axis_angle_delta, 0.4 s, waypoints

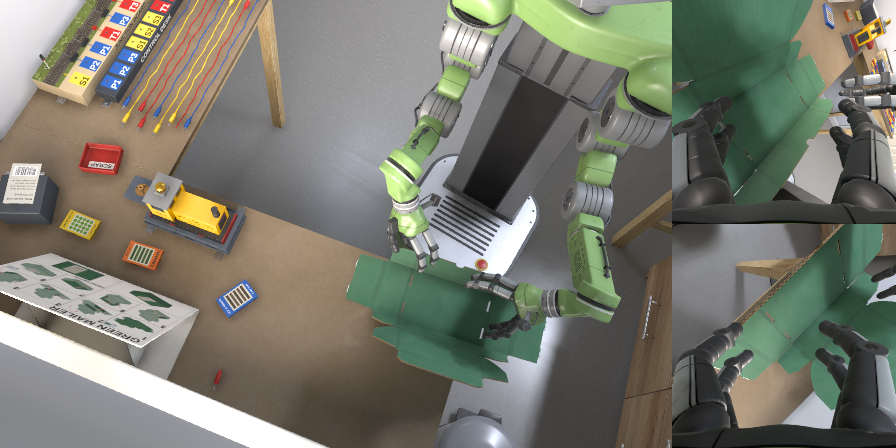R 504 -56 933, 27 43 -86, 30 82 50, 85, tips 19 -54 148, 18 47 147, -18 47 147, -18 -47 147. L 532 143 945, 31 -70 -65, -39 -71 58, 119, tips 18 69 147, 18 -66 147, -18 -68 147, -18 67 147. Base. Camera 1020 27 2281, -33 -19 -92, -55 84 2

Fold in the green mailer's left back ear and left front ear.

right position: 3.0 -2.6 -1.5; rotation: 0.39 0.74 -0.55 24.1; gripper: 8.7; thumb: 0.0 0.2 -0.1; index: 0.0 0.4 -0.1; middle: 0.0 0.4 -0.1; ring: 0.0 -0.4 -0.1
left position: -1.9 6.3 -1.4; rotation: 0.26 -0.62 -0.74 24.8; gripper: 9.8; thumb: 0.0 -1.1 0.0; index: 0.0 1.1 0.0; middle: 0.0 1.4 0.0; ring: 0.0 -1.2 0.0
base: 0.0 0.0 0.0
